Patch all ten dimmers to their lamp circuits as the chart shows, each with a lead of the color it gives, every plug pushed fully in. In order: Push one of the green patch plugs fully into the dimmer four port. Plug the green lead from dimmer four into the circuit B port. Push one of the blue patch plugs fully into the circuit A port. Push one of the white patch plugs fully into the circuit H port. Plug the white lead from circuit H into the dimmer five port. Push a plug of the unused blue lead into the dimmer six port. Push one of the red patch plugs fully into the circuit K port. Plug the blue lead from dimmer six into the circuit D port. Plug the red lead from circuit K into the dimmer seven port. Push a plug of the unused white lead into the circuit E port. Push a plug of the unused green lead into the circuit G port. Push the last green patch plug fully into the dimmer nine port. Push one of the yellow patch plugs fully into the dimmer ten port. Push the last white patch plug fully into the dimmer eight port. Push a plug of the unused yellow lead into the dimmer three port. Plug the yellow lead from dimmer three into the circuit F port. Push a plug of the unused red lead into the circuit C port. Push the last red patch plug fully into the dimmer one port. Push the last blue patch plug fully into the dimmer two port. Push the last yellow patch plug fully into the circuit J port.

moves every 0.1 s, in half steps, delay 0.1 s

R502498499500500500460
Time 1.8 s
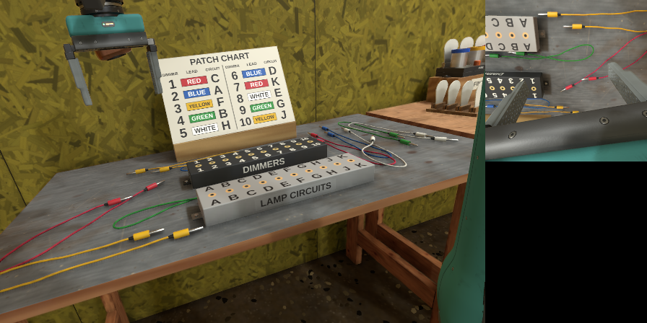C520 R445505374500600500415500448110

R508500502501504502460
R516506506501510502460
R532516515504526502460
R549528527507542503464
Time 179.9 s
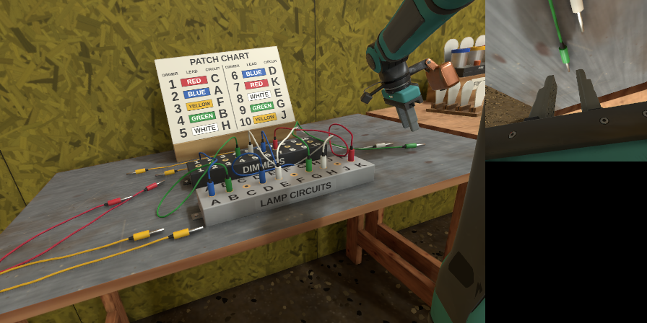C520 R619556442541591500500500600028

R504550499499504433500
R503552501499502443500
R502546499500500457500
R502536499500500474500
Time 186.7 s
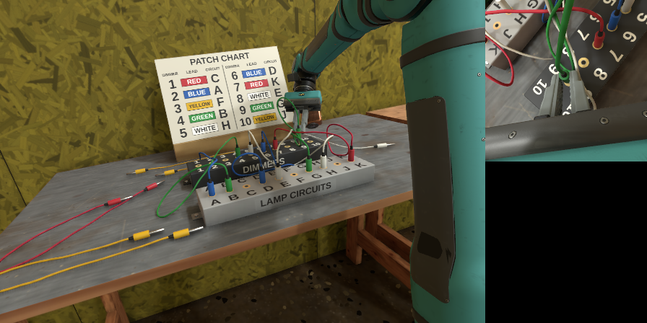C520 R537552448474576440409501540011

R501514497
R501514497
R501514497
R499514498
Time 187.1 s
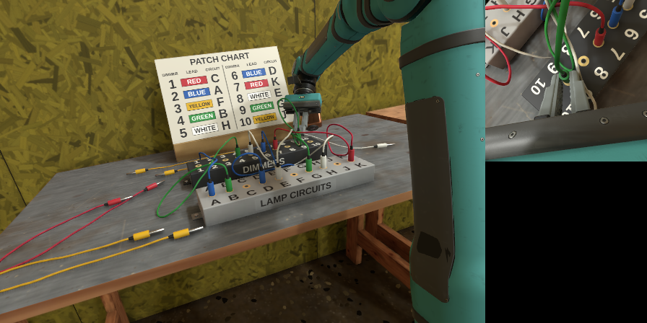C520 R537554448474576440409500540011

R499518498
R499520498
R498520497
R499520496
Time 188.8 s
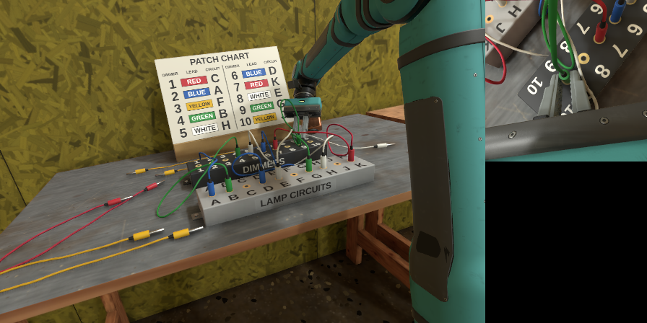C520 R537557448474575440409500540021

R504470509504500499500
R504438517509502496500
R502408521517506493500
R492384517527512487500
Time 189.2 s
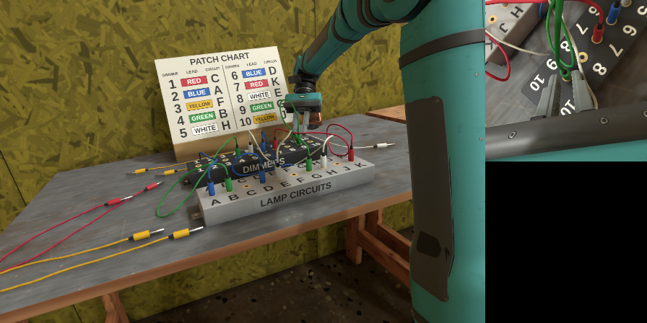C520 R537552450474577442409500541017

R478376507537518483500
R453390498537522480500
R427408491536526481500
R390432486528528484500
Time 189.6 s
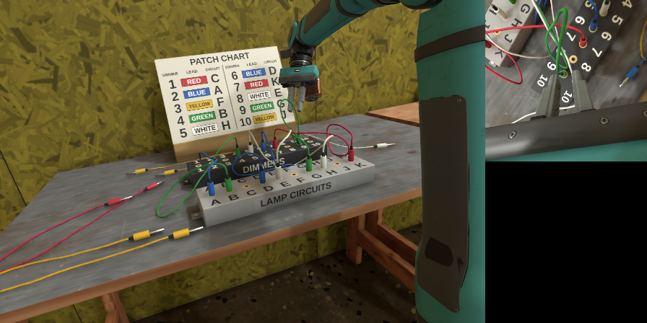C520 R534534451477588459413500549017

R362450483522530486500
R341466478517532489500
R330478475513532491500
R326488476510532493500
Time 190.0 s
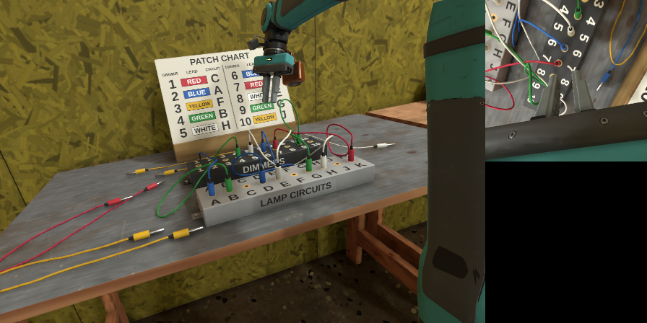C520 R513526449479594474422500562017

R323494475507532496500
R321500477505532497500
R323504475505532497500
R326512476507532496500
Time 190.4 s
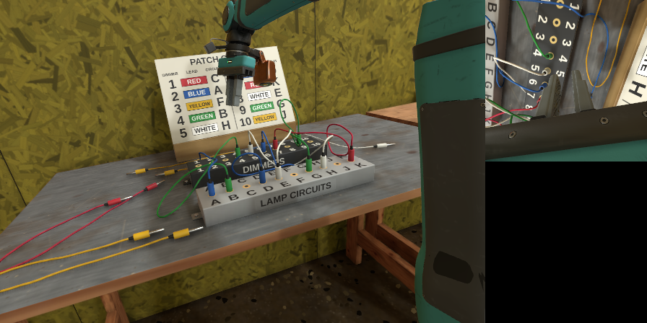C520 R486525446479596482434500575017

R329522477506532494500
R339540477507532493500
R350560479506534491500
R372578484508532490500
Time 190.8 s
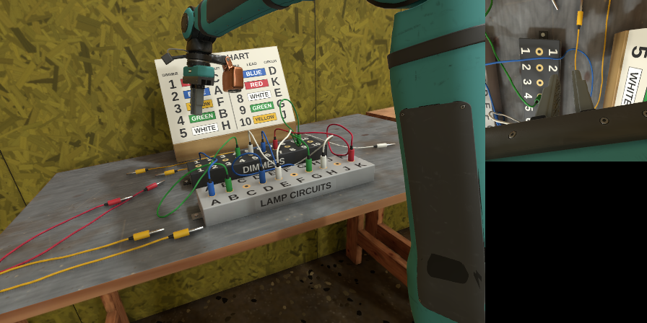C520 R459530443480597489448499585017

R393592487507530488500
R417604490507528488500
R438608493506524487500
R458592494505520489500
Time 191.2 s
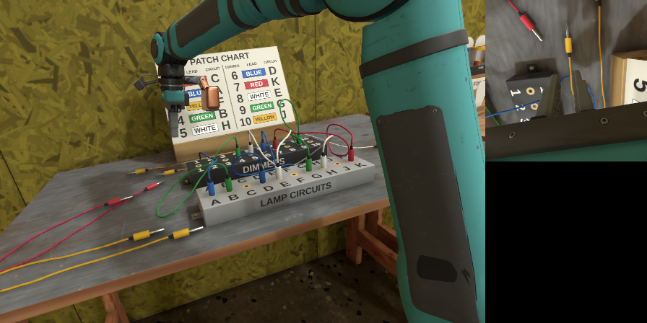C520 R442544441486599495462499593017

R474568498504514492500
R488540496
hold
hold
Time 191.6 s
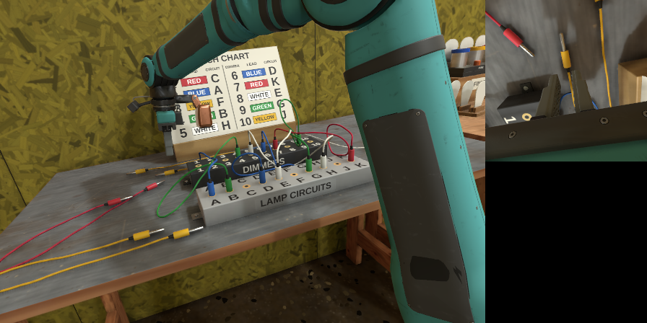C520 R438555440490599498470499595017

R502498499500500500500
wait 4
R503496501
R504496502
hold
hold
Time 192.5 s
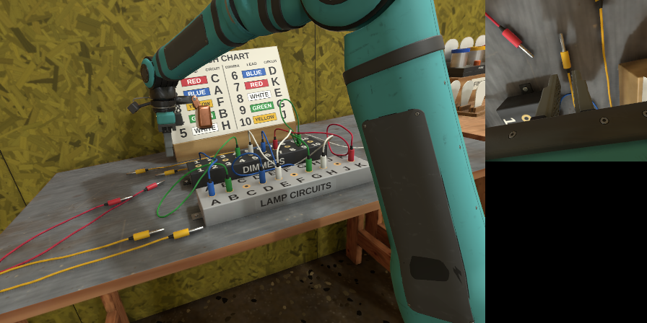C520 R438555440490599498470499595017

hold
R501504497496502508510
R498514497492502520500
R493534497485504539500
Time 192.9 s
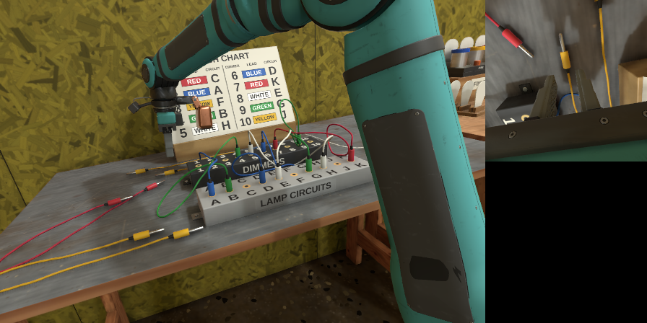C520 R438556440488599497470499595027

R491552497482504553500
R491562497485506553500
R493562497488506544500
R496550498493504529500
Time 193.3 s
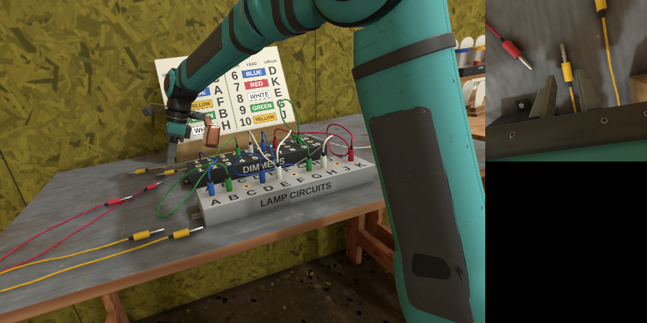C520 R436564440464593489472500596027

R499534498
R499528498498500511500
hold
hold
